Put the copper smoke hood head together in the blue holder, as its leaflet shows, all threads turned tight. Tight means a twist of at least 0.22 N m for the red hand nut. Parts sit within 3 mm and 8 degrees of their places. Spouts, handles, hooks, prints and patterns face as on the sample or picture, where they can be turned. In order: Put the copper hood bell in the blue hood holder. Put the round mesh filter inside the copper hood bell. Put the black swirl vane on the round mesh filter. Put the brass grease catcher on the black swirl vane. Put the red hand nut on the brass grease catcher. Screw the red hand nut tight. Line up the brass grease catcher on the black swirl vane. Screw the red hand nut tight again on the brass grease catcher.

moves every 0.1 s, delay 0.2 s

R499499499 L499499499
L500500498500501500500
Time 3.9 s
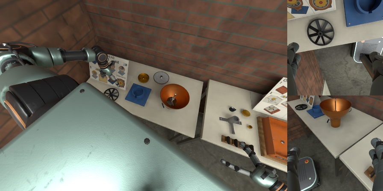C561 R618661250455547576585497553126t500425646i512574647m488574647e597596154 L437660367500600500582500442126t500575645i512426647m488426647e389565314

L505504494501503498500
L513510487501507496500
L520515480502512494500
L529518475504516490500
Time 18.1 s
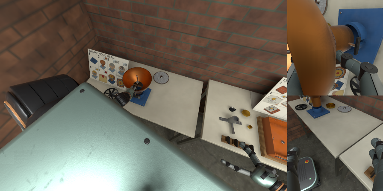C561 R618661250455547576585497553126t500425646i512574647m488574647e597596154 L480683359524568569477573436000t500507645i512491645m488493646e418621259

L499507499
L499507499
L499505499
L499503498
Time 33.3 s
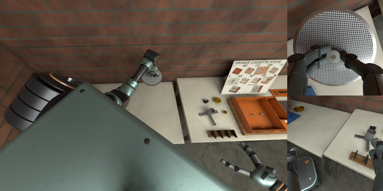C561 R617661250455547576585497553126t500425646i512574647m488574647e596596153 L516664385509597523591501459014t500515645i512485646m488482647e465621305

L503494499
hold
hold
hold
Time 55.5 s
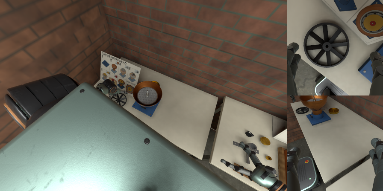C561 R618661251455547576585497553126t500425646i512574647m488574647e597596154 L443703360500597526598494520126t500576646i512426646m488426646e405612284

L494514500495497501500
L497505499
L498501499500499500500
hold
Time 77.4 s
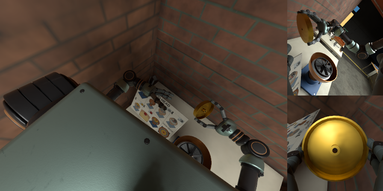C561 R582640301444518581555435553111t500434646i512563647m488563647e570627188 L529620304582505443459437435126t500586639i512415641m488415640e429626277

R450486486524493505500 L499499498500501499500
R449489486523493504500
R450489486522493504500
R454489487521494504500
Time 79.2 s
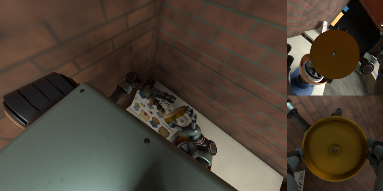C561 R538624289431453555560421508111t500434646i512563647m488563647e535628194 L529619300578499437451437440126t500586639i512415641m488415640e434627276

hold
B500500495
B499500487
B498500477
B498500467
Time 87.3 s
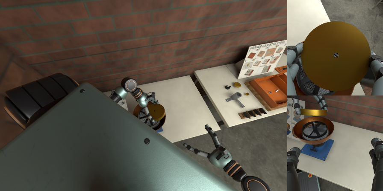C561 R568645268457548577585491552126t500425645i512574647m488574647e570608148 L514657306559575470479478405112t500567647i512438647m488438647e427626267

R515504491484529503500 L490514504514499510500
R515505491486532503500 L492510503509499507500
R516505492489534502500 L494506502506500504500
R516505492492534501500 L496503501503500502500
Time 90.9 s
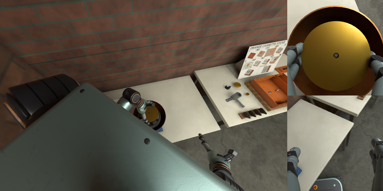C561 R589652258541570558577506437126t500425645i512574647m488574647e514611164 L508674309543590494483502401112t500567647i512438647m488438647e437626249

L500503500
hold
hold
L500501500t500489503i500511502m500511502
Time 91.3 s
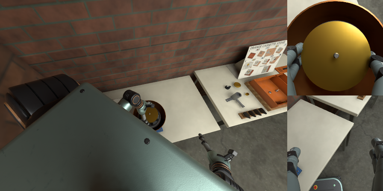C561 R589652259542570558577506437126t500425645i512574647m488574647e514611164 L508677310543590494483502401112t500567647i512438647m488438647e436626249

L500502500t500501500i500500501m500500501
Lt500501500i500499500m500498500
L499500500t500502500i500498500m500498500
L500494500t500502500i500497500m500497500
L500487500t500505500i500490500m500491500
L500478500t500506499m500491500
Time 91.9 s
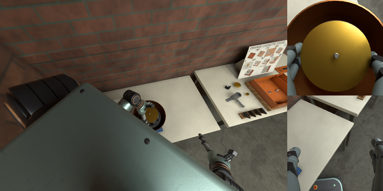C561 R589652259542570558577506437126t500425645i512574647m488574647e514611164 L508677310543590494483502401118t500571646i512436647m488436647e436626249

L500472499t500503499
L500475499
L500483500
L500490500
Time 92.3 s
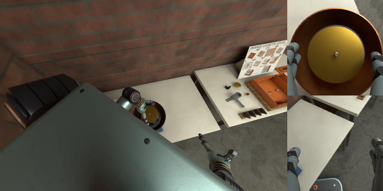C561 R589652258542570558577506437126t500425645i512574647m488574647e514611164 L508669309543590494483502402126t500576645i512426646m488426647e437626249

hold
hold
hold
hold
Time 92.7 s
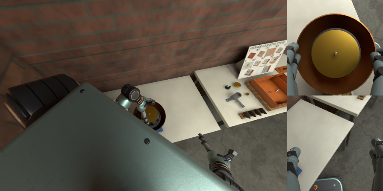C561 R589652258542570558577506437126t500425645i512574647m488574647e514611164 L508664309543590494483502401126t500576645i512426646m488426647e437626250

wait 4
L501494503501501499500t500491500i500509500m500509500
L502488508503503498500t500487500i500512500m500512500
L503477516505506496500t500488500i500511499m500511499
L503469523506508494500t500491500i500511499m500510499
L502465527507509493500t500494500i500512500m500511500
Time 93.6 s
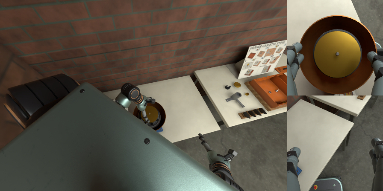C561 R589652259541570558577506437126t500425645i512574647m488574647e514611164 L509662311544590495481504402116t500567646i512434647m488434647e436626252

L500466527506510494500t500494500i500513500m500512500
L496471528503509496500t500494500i500513500m500512500
L491481529500506498500t500493500i500512500m500512500
L485496531496500500500t500492500i500505500m500505500
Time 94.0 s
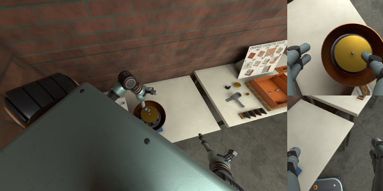C561 R589652258541570558577506437126t500425645i512574647m488574647e514611164 L510648322551586497469516406092t500557646i512449646m488448647e424624273

L480508532493495502500t500492500i500504500m500505500
L478516529493491502500t500491500m500504500
L476520527493489503500t500501500m500502500
L473526525493488504500t500494500i500509500m500508500
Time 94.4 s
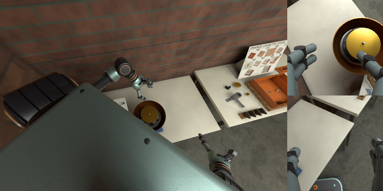C561 R589652258541570558577506437126t500425645i512574647m488574647e514611163 L503645335551586492467511406073t500548646i512458646m488457647e411613294

L470529525493487504500t500496500i500501500m500501500
L467531524493485504500
L465532521494484505500t500498500
L463533519495484505500
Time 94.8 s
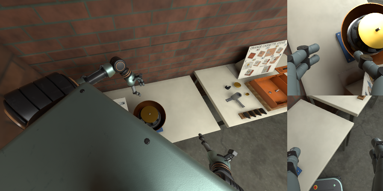C561 R589652258541570558577506437126t500425645i512574647m488574647e514611163 L491656347549587491485499401062t500542646i512464646m488463647e404605299

L461532516496485505500
L460531513496486506500
L459530510497486506500
L458530507497486506500
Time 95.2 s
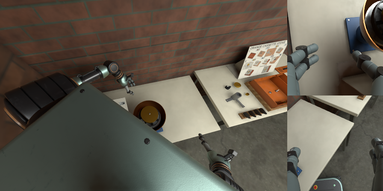C561 R589652258542570558577506437126t500425645i512574647m488574647e515611163 L475671356544589494508489401062t500541646i512461646m488461647e400601299

L456529504498487507500
L456527502498488507500
L455526501498488507500
L455525499498488507500
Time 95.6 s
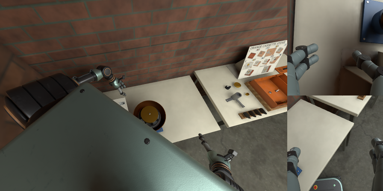C561 R589652258542570558577506437126t500425645i512574647m488574647e515611163 L456684359537593498530486405062t500541646i512461646m488461647e397599297

L454524495498488507500
L453521492498489507500
L452520490499490508500
L453518488499490509500
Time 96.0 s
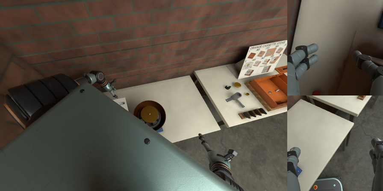C561 R589652258542570558577506437126t500425645i512574647m488574647e515611163 L436696359528596500547486413062t500541646i512461646m488461647e396598295

L452517486499490509500
L453516486499491508500
L452516486499491508500
L453516486499491508500
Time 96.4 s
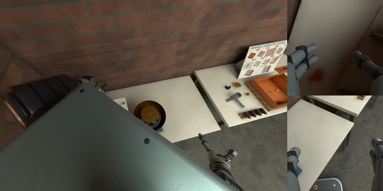C561 R589652258542570558577506437126t500425645i512574647m488574647e515611163 L414705354516599501562491422062t500541646i512461646m488461647e393596293

L457515487499492508500
L466511489499493507500
L476507493499495505500
L488504496
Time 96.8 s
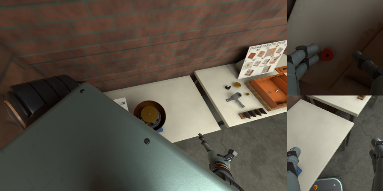C561 R589652258542570558577506437126t500425645i512574647m488574647e515611163 L394712348505600501572497431062t500541646i512461646m488461647e394598291

L495501498500499501500
hold
L500499499
hold
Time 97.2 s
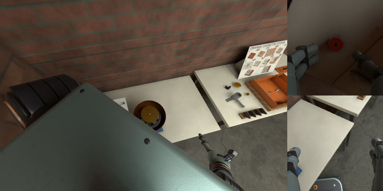C561 R589652258542570558577506437126t500425645i512574647m488574647e515611163 L387714346500600500575500434062t500541646i512461646m488461647e395599291

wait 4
L502498500
hold
hold
L500499499
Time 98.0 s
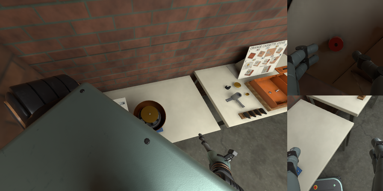C561 R589652258542570558577506437126t500425645i512574647m488574647e515611163 L387714346500600500575500434062t500541646i512461646m488461647e395599291

hold
L501501499t500495500i500505500m500505500
L503504500
L504510501t500495500i500505500m500505500
L504516501t500495500i500505500m500505500
L504518500t500495500i500505500m500505500
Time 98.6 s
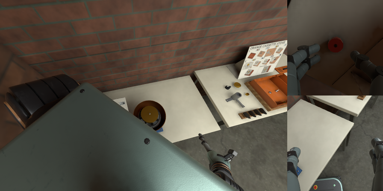C561 R589652258542570558577506437126t500425645i512574647m488574647e515611163 L387716346500600500575500434055t500537646i512465646m488465647e396600291

L502516500t500494500i500505500m500505500
L501512500t500494500i500505500m500505500
L500509499t500494500i500505500m500505500
L500505499t500494500i500505500m500505500
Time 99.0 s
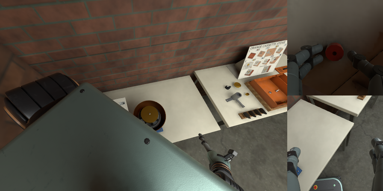C561 R589652258542570558577506437126t500425645i512574647m488574647e515611163 L388723346500600500575500434043t500531646i512470646m488470647e403607293

Lt500494500i500505500m500505500
Lt500494500i500505500m500505500
Lt500494500i500505500m500505500
Lt500499499i500499500m500505500
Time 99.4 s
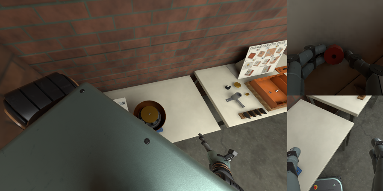C561 R589652258542570558577506437126t500425645i512574647m488574647e515611163 L388726346500600500575500434030t500523646i512476646m488476647e407609295

Lt500494498i500504499m500504499
Lt500485494i500511496m500510496
Lt500479492i500516495m500514495
Lt500483494i500513496m500512496
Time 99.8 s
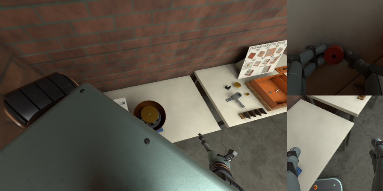C561 R589652258542570558577506437126t500425645i512574647m488574647e515611163 L388726347500600500575500434027t500522646i512476647m488478647e407609295

L501499499t500484494
hold
Lt500483493i500514496m500512496
Lm500513496
hold
Lt500482493i500515496
L500495500i500515495m500514495
L500490500t500481492i500516495
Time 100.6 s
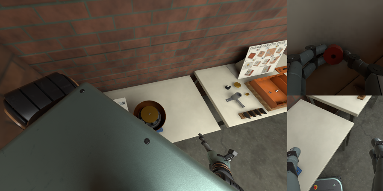C561 R589652258542570558577506437126t500425645i512574647m488574647e515611163 L388726346500600500575500434025t500520645i512477646m488479646e407609295

L500480499m500515495
L501469499t500480492
L507462499502497501500i500517495
L518462499505494501500t500478491i500518494m500517494
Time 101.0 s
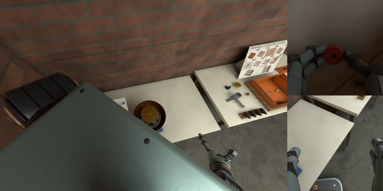C561 R589652258542570558577506437126t500425645i512574647m488574647e515611163 L388721347500600500575500434025t500520645i512477646m488479646e402606293

L530465498506491501500
L538468499507489501500
L542469499508487500500t500479491
L545469499507486499500
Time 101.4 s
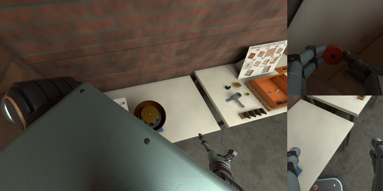C561 R590652258542570558577506437126t500425645i512574647m488574647e515611164 L395706347497600506580505440025t500520645i512477646m488479646e388589290

L545469499506485499500
L545468500506484498500
L545468500505485498500
L547467500504485498500
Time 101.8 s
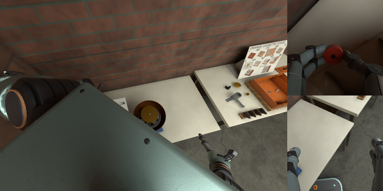C561 R589652258542570558577506437126t500425645i512574647m488574647e515611163 L413693347495599516590511458025t500520645i512477646m488479646e383576296

L546467500503484497500
L546466500502484497500
L546467500501485497500
L547467500500485496500
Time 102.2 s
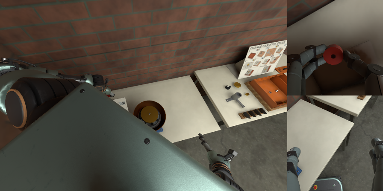C561 R589652258542570558577506437126t500425645i512574647m488574647e515611163 L433679347494598521598510480025t500520645i512477646m488479646e385570304

L545467499499486496500
L546467499497485496500
L546469497496485496500
L545475488494484496500
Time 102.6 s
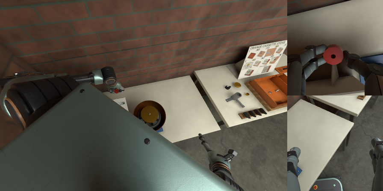C561 R589652258542570558577506437126t500425645i512574647m488574647e515611164 L452665348494598520600505503025t500520645i512477646m488479646e389587299

L539484479493484496500
L532494470492484497500
L522501466492487497500
L514504471493490498500
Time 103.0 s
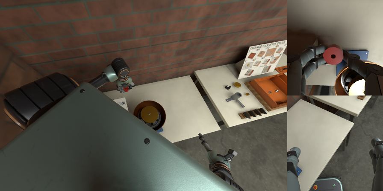C561 R589652258542570557577506437126t500425645i512574647m488574647e514611163 L471654344497599510597500526025t500520645i512477646m488479646e409612292

L506504482496494499500
L503502491
hold
hold
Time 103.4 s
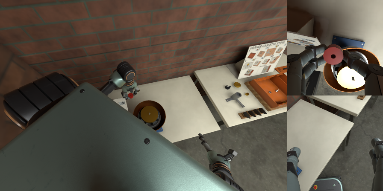C561 R589652259542570558577506437126t500425645i512574647m488574647e514611164 L478655333500600501591500541025t500520645i512477646m488479646e420621284

hold
L500500499
hold
B499496497
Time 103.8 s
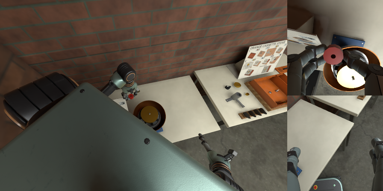C561 R589652258542570558577506437126t500425645i512574647m488574647e514611163 L478656332500600501591500541025t500520645i512477646m488479646e421622283

B495485490
B489470480
B484458472
B482451468
B482451469
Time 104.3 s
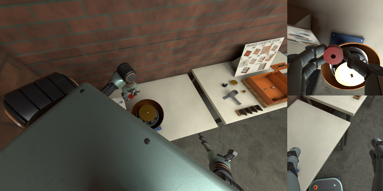C561 R590652257542571557577505437126t500425645i512574647m488574647e517611160 L479657330500600500591500541025t500520645i512477646m488479646e424622279

B484458473
B489473481
B496488491
hold
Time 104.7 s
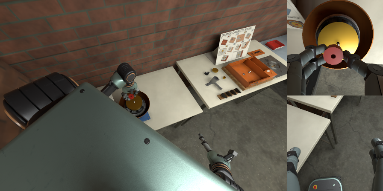C561 R588653259541570558577507437126t500425645i512574647m488574647e512611166 L477655333499600501591500541025t500520645i512477646m488479646e418622285

hold
hold
hold
hold
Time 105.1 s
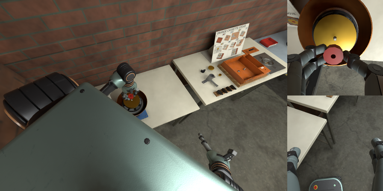C561 R589652258542570558577506437126t500425645i512574647m488574647e514611164 L478656332500600500591500541025t500520645i512477646m488479646e421621282

L502497495500500500500
hold
hold
hold
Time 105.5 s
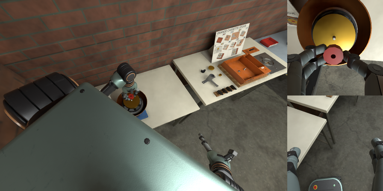C561 R589652259541570558577506437126t500425645i512574647m488574647e514611164 L478655332500600501591500541025t500520645i512477646m488479646e420622284

hold
hold
hold
hold
